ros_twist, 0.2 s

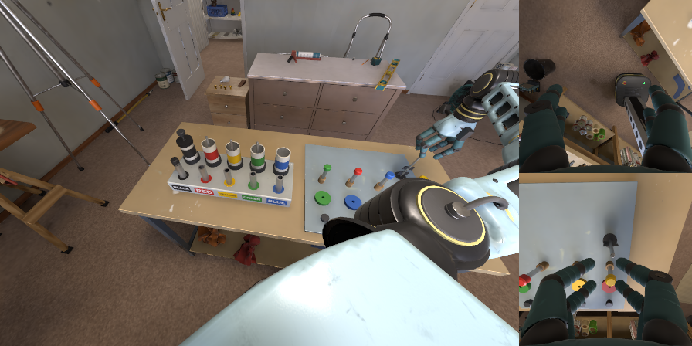R 122 -762 173, 0 2 -100, -71 -71 -1, 27, tips 18 -22 130, 19 22 131, -19 22 131, -19 -22 131. L 442 360 324, 0 0 -100, 0 -100 0, 112, tips 19 66 131, 19 -66 131, -19 -66 131, -19 66 131. Base. Head -35 52. Camera 112 -45 594, 50 -36 -79, -58 -81 0

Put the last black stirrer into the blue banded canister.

right_twist: {linear: {x: -0.019, y: -0.020, z: -0.032}, angular: {x: 0.00, y: 0.00, z: 0.00}}
right_gripper: {position: 0.027}
right_thumb: {thumb_x: 0.000, thumb_y: 0.000, thumb_z: 0.000}
right_index: {index_x: 0.000, index_y: 0.000, index_z: 0.000}
right_middle: {middle_x: 0.000, middle_y: 0.000, middle_z: 0.000}
right_ring: {ring_x: 0.000, ring_y: 0.000, ring_z: 0.000}
left_twist: {linear: {x: -0.001, y: -0.002, z: 0.001}, angular: {x: 0.00, y: 0.00, z: 0.00}}
left_gripper: {position: 0.112}
left_thumb: {thumb_x: 0.000, thumb_y: 0.000, thumb_z: 0.000}
left_index: {index_x: 0.000, index_y: 0.000, index_z: 0.000}
left_middle: {middle_x: 0.000, middle_y: 0.000, middle_z: 0.000}
left_ring: {ring_x: 0.000, ring_y: 0.000, ring_z: 0.000}
cmd_vel: {linear: {x: 0.000, y: 0.000}, angular: {z: 0.00}}
head: {pan: 0.00, tilt: 0.00}
